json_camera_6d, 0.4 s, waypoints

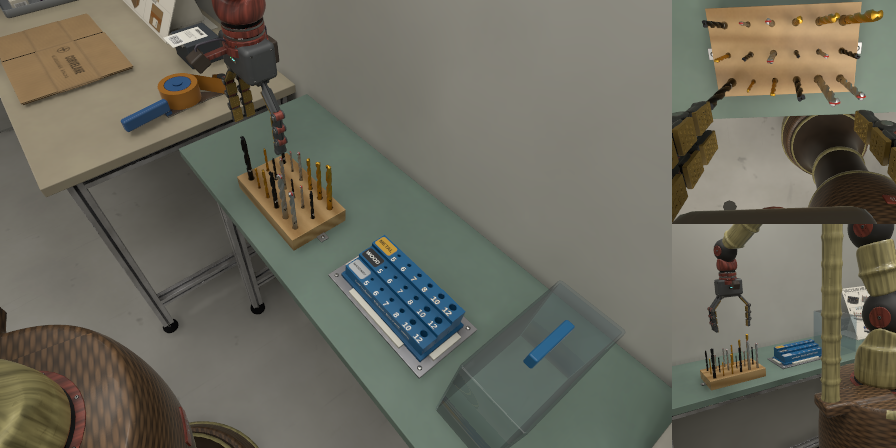R -137 -170 783, 0 64 77, 61 61 -51, 118. Camera 1576, -1 -64 -77
{"arm": {"position": [-0.137, -0.170, 0.783], "rotation": [0.796, -0.467, 0.385, 0.605, 0.610, -0.511], "gripper": 0.118}}

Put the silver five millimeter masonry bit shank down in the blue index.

{"arm": {"position": [-0.111, -0.208, 0.831], "rotation": [0.796, -0.467, 0.385, 0.605, 0.610, -0.511], "gripper": 0.078}}
